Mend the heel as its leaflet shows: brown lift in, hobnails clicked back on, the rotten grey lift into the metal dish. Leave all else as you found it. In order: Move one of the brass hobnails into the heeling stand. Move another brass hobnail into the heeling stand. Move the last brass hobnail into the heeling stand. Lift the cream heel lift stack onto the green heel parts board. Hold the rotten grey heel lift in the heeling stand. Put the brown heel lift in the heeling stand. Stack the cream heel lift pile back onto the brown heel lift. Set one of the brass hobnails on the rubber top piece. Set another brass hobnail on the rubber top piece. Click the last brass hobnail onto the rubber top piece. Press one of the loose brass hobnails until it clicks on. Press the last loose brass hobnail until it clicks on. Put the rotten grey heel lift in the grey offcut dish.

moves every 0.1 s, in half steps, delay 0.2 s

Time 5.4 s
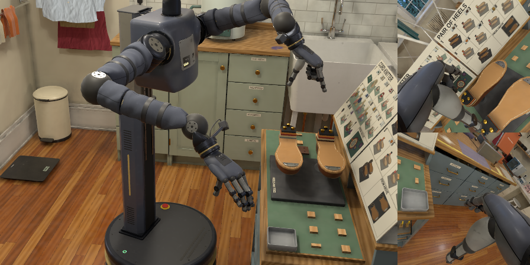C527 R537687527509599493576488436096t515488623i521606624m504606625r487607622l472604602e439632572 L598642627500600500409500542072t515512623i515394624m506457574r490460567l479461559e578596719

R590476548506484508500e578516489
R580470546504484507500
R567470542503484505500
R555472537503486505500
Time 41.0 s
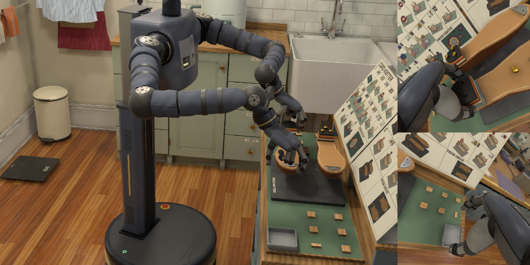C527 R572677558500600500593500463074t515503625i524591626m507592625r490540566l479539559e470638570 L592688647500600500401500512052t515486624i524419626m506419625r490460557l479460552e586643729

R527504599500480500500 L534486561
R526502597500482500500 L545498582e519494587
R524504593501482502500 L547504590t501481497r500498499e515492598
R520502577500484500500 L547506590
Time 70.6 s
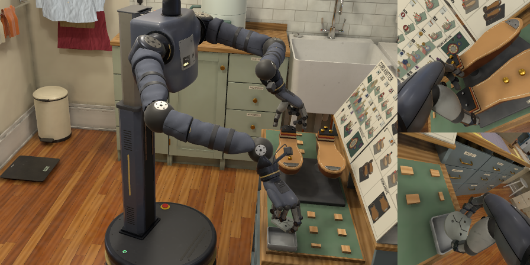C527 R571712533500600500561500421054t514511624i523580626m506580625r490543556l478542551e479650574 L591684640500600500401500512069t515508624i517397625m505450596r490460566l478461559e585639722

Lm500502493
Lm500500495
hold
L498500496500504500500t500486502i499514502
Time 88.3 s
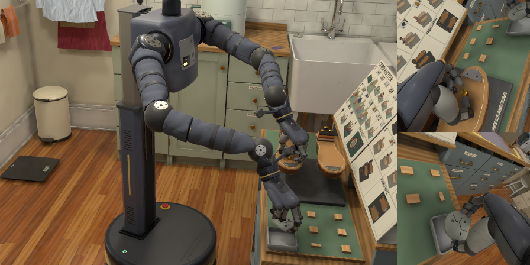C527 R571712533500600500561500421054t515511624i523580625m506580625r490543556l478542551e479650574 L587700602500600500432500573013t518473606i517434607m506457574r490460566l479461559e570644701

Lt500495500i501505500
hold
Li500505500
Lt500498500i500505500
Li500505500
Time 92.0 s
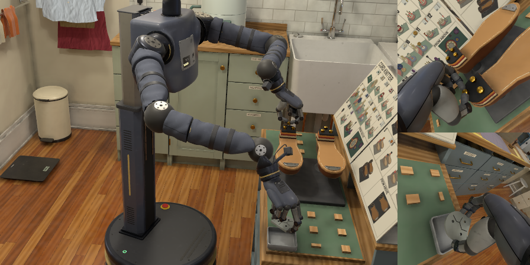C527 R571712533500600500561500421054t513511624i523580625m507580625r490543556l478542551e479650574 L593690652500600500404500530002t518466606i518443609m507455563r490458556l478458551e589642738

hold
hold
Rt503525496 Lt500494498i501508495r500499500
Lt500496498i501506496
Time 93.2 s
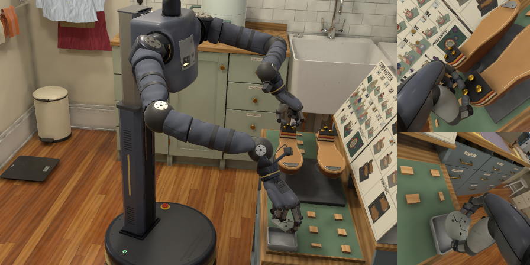C527 R571712533500600500561500421054t515511624i523580625m507580625r490543556l478542551e479650574 L593692652500600500404500530011t518472607i518437609m507455564r490458557l478459551e589642738

Lm500500506l500501502
L500496500t500499500
L500482500m500499502r500500502l500500502
L500468500e504478498
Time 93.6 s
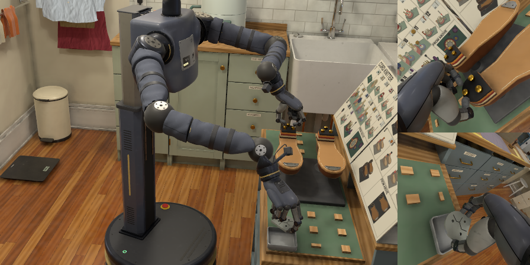C527 R571712533500600500561500421054t515511624i523580625m507580625r490543556l478542551e479650574 L593691652500600500404500530013t517473607i517433608m507457573r490459564l478460555e589642738

L498464501m500500501r500500501
L498468501l500500502
L500480500
hold
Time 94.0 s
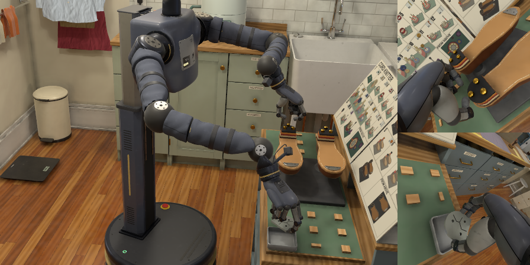C527 R571712533500600500561500421054t515511624i523580625m507580625r490543556l478542551e479650574 L593684652500600500405500530013t517473607i517433608m507456574r490459566l478460558e590638738

L500500500l501500501
hold
L500502500t500496500i500504500
L500510500t500495500i500505500
L500518500i500505500
L500518500i501505500
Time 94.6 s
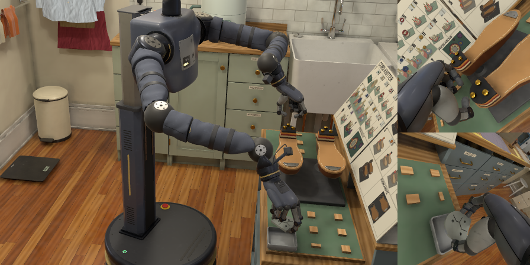C527 R571712533500600500561500421054t515511624i523580625m507580625r490543556l478542551e479650574 L593684652500600500404500530010t517471607i517435608m507457574r490459566l479461559e590638738

L500512500i501505500
L500508500t501498500i501505500
L500508500t500497500i500505500
L500508500t500497500i500505500
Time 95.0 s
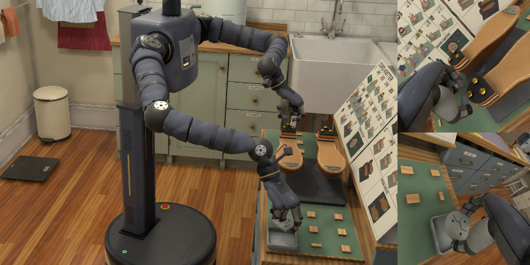C527 R571712533500600500561500421054t515511624i523580625m507580625r490543556l478542551e479650574 L593687652500600500404500530004t517468607i519441608m507457574r490459566l479461559e589640738

L500508500t500497500i501505500
L500510500t500497500i501504500
Rt503525496m499487497 L500512500t500497500
L500512500t500497500
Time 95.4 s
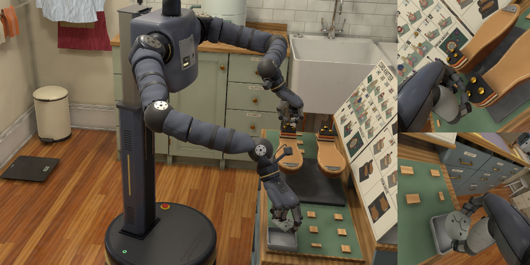C527 R571712533500600500561500421054t515511624i523580625m507580625r490543556l478542551e479650574 L594689652500600500404500530000t517464607i519447608m507457574r490459566l479461559e589641738

L499512503t500496500
Lt500496500
L501510502t500496500
L501498502t500496500
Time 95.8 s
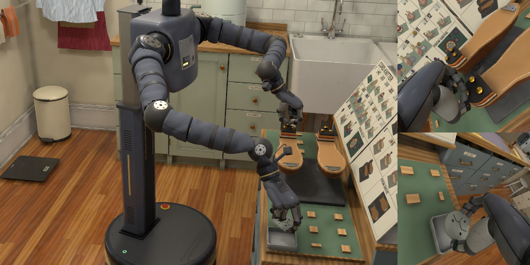C527 R570712533500600500561500421054t516511624i523581625m506580625r490543556l478542551e479650574 L593690652501600500404501530000t517461606i520448608m507456574r490459566l479461559e589642738

L499488498t501499499i500502499
L483486477t501496497i501505497m500500498r500500498l500500498e496486471
L469492458t501494496i501507495m500500497r500500497
L476500467m500500497l501500497
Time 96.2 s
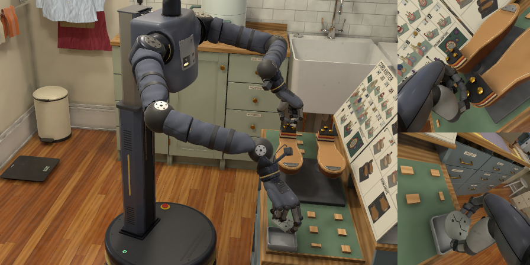C527 R571712533500600500561500421054t516511624i523581625m506580625r490543556l478542551e479650574 L592689650500600500404500530000t517460606i520449608m507456574r490459565l479461559e589640736

Rt500525496 L492506489i501506497m500500497r500500497
L501510502i501506497m500500497r500500497l501500498
L502514504m500500497l500500498
L501512502m500500497r500500497l500500498
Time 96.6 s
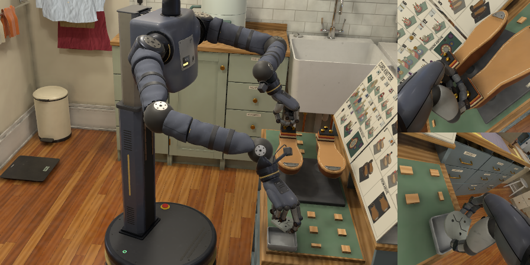C527 R571712533500600500561500421054t515511624i523581625m506580625r490543556l478542551e479650574 L589690645500600501404500530000t517460606i520450607m507456570r490460562l479460556e587641731

L498512501m500500497l500500498
Lm500500497r500499497l500499498
L501508502m500500497l500499498
L501498502r499499498
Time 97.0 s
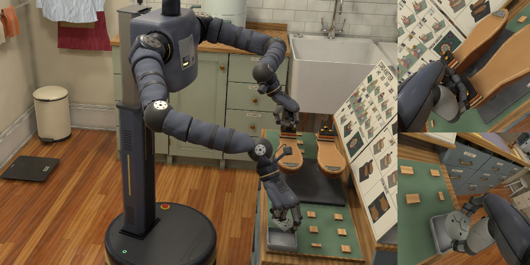C527 R571712533500600500561500421054t515511624i523581625m506580625r490543556l478542551e479650574 L589690646501600500404501529000t517460606i519449607m507456566r491460559l479460553e587641731

L504486500m500499498r499499498l500499499
L528484497l500499499
L547492496r500499499
L537502497r500498499
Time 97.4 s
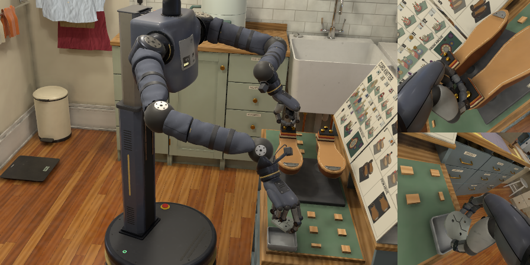C527 R571712533500600500561500421054t515511624i523581625m506580625r490543556l478542551e479650574 L592688645500600501404500530000t517460606i519450607m507455563r490458556l478459551e588640731

L513506500
L500510500
L497512499
L498512501
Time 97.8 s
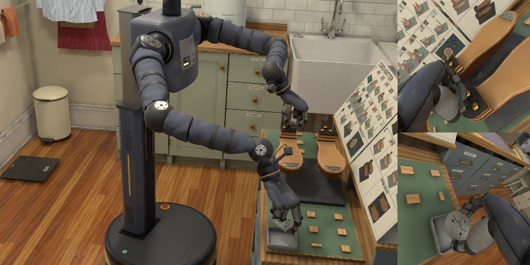C527 R571712533500600500561500421054t515511624i523581625m506580625r490543556l478542551e479650574 L596690645500600500405500530000t517460606i519450607m507455563r490457556l478458551e588641732

L500512500
Le500500500
L500508500
L500498500
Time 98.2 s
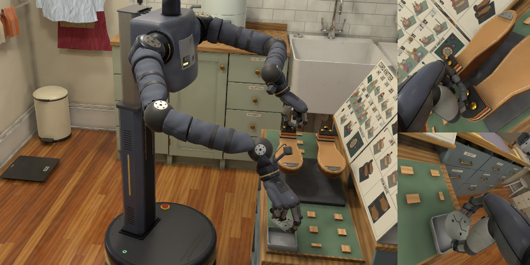C527 R571712533500600500561500421054t515511624i523581625m506580625r490543556l478542551e479650574 L596690645500600500404500530000t517460606i519450607m507455563r490457556l478458551e588641732

L498484505
L488468529
Rt500525496m500487497 L479460550
L485472540
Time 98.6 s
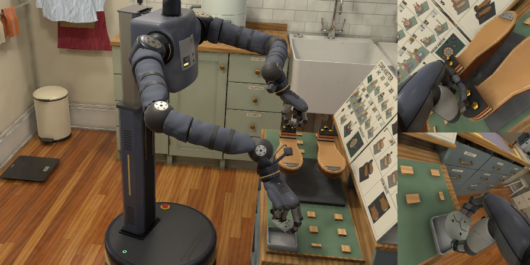C527 R571713533500600500561500421054t515511624i523581625m506580625r490543556l478542551e479650574 L595687647500600500404500530000t517460606i519450607m507455563r490457556l478458551e589639734

hold
hold
hold
hold
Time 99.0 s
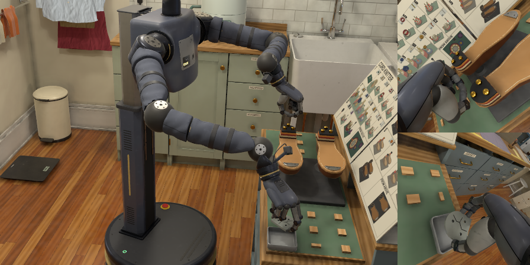C527 R571712533500600500561500421054t514511624i523580625m506580625r490543556l478542551e479650574 L593684652500600500404500530000t517460606i519450607m507455563r490457556l478458551e590638738

hold
L499498503
hold
hold
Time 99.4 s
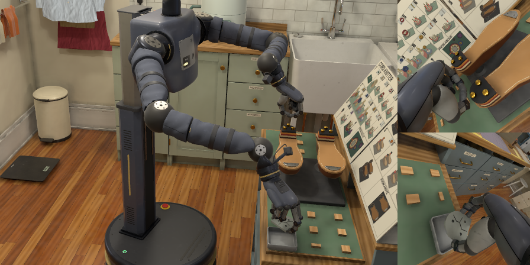C527 R571712533500600500561500421054t514511624i523580625m506580625r490543556l478542551e479650574 L593683652500600500404500530000t517460606i519450607m507455563r490457556l478458551e590638738

R497518504500498500500 L500482500e503484501
R497536506 L497462504t501501504i499497505m500500502r500501502l500500501e504476503
R498542505 L490444507t498519515i496477516m500500504r500503506l500501503e504472503
R499538503 L481434510t497531517i495462517m500502508r500502509l501503506e504468503
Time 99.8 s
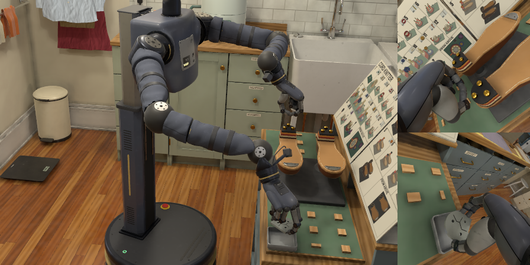C527 R570716534500600500562500422054t514511624i523580625m506580625r490543556l478542551e479651574 L593679652500600500405500530000t517460607i519449609m507455563r490457556l478458551e590635738

R498532501 L472434512t499531512i497467510m499501509r500502507l501502507e503468501
R500522500 L471440513t500520504i499481502r500500504e502468499
R500512500 L475454513t500510501r500500502l500500502e501470497
L482468509l500500501e500470500
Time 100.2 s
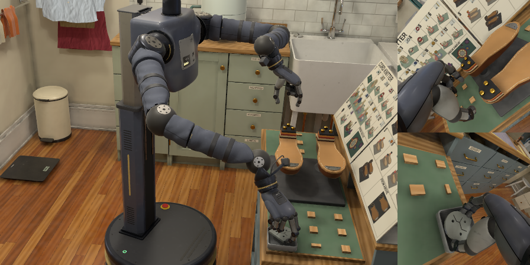C527 R570723534500600500562500422054t514511624i523580625m506580625r490543556l478542551e480654576 L588665655500600500404500530043t515493624i515411625m506457573r490460565l479461559e591628738

R500502500 L493482504m500500501e499478498
Li501500500
hold
hold
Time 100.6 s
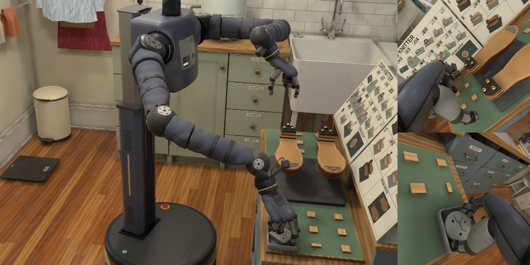C527 R570724534500600500562500422054t514511624i523581625m506580625r490543556l478542551e480655576 L586661656500600500404500530049t515497624i515409625m506456574r490460566l479461559e591624738

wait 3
Rt503524496m500486496
L500502500
hold
hold
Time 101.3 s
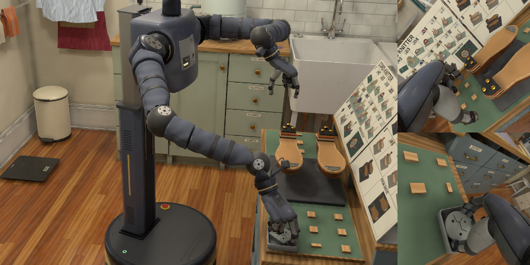C527 R570724534500600500562500422054t514511624i523580625m506580625r490543556l478542551e480655576 L586661656500600500404500530049t515497624i515409625m506456574r490460566l479461559e591624738

hold
Rt501524496m500488497
Rt500511499i500495500m500494499
Rt500499500i500501500m500500501
Rt500498500i500502500m500501500
Rt500498500i500503500m500503500
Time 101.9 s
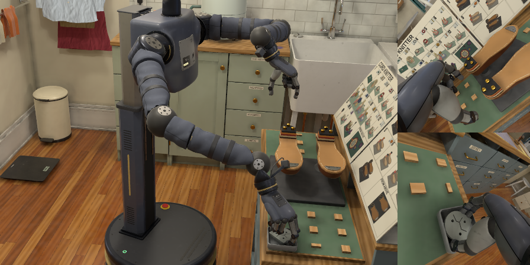C527 R570724534500600500562500422055t515510624i524581625m506580625r490543556l478542551e480655576 L586661656500600500405500530049t515497624i515409625m506456574r490460566l479461559e591624738

Rt500497500i500504500m500504499
hold
Rt500499500m500502500r500499502l500499502
hold
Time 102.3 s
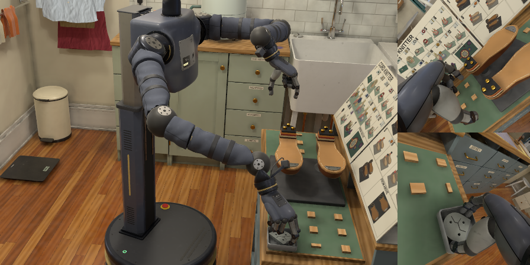C527 R570724534500600500562500422062t515507624i524585625m506584625r490543556l478542551e480655576 L586661656500600500405500530049t515497624i515409625m506456574r490460566l479461559e591624738

R498490501t500499500
R500478500r500500502l501500501
R500466500l501500501
R501460502t500501500r500498503l501498503
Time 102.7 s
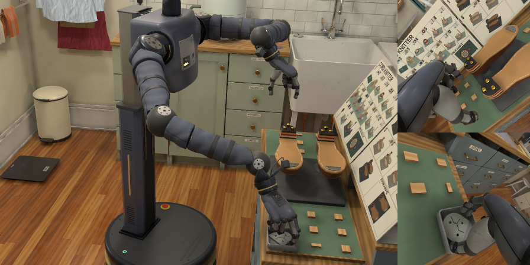C527 R570723534500600500562500421064t515507624i523586625m506585625r490542558l478541553e480654575 L586661656500600500405500530049t515497624i515409625m506456574r490460566l479461559e591624738

R500446500r500498504
R500430500l500498503
R500422500r500499503l500500502e492466489
R501420502r500500502e494466489
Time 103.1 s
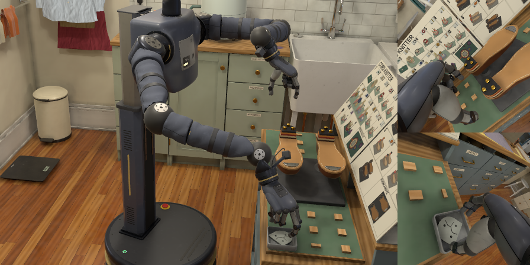C527 R570712534500600500562500421064t515507624i523586625m506585625r490540562l479539556e477649573 L586661656500600500405500530049t515497624i515409625m506456574r490460566l479461559e591624738

R500432500r500500502l501500502e494472492
R500450500
R500472500r500500502 L500498500
R500490500l500501501
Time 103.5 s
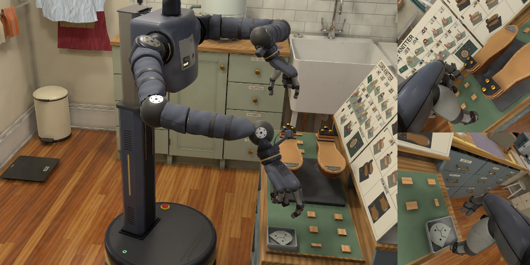C527 R570696534500600500562499421064t515507624i523586625m506585625r490540565l479539559e476643572 L586661656500600500405500530049t515497624i515409625m506456574r490460566l479461559e591624738

hold
hold
hold
hold
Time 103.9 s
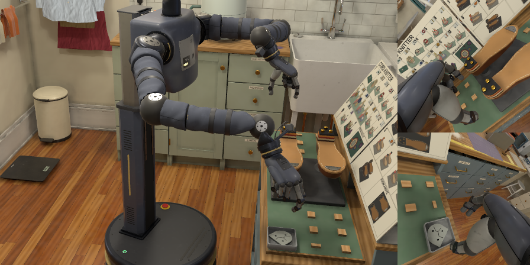C527 R570694534500600500562500422064t515507624i523586625m506585625r490540566l479539560e476643572 L586661656500600500405500530049t515497624i515409625m506456574r490460566l479461559e591624738

hold
hold
hold
hold
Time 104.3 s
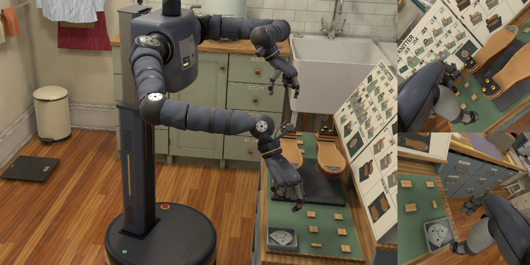C527 R570694534500600500562500422064t515507624i523586625m506585625r490540566l479539560e476643572 L586661656500600500405500530049t515497624i515409625m506456574r490460566l479461559e591624738

hold
hold
hold
hold
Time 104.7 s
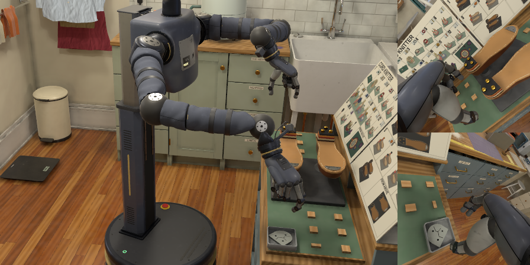C527 R570694534500600500562500422064t515507624i523586625m506585625r490540566l479539560e476643572 L586661656500600500405500530049t515497624i515409625m506456574r490460566l479461559e591624738

done
